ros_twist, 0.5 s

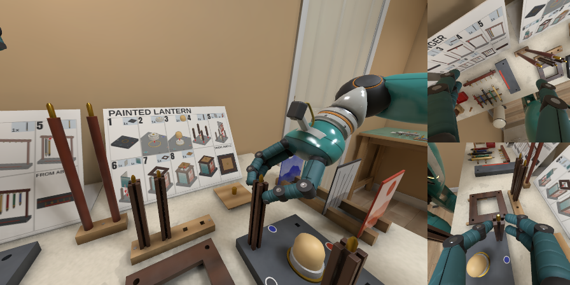R 416 -60 148, -28 73 -63, 92 38 3, 19, tips 0 -18 144, 12 18 146, -12 19 146. L 415 419 377, -1 0 -100, 1 -100 0, 126, tips 0 75 145, 12 -74 147, -12 -74 147. Base. Camera 201 7 292, 95 7 -29, 8 -100 0

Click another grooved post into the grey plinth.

right_twist: {linear: {x: 0.000, y: 0.000, z: 0.000}, angular: {x: 0.00, y: 0.00, z: 0.00}}
right_gripper: {position: 0.028}
right_thumb: {thumb_x: 0.000, thumb_y: -0.010, thumb_z: 0.004}
right_index: {index_x: 0.000, index_y: 0.007, index_z: 0.002}
right_middle: {middle_x: 0.000, middle_y: 0.005, middle_z: 0.002}
left_twist: {linear: {x: 0.000, y: 0.000, z: 0.000}, angular: {x: 0.00, y: 0.00, z: 0.00}}
left_gripper: {position: 0.126}
left_thumb: {thumb_x: 0.000, thumb_y: 0.000, thumb_z: 0.000}
left_index: {index_x: 0.000, index_y: 0.000, index_z: 0.000}
left_middle: {middle_x: 0.000, middle_y: 0.000, middle_z: 0.000}
cmd_vel: {linear: {x: 0.000, y: 0.000}, angular: {z: 0.000}}
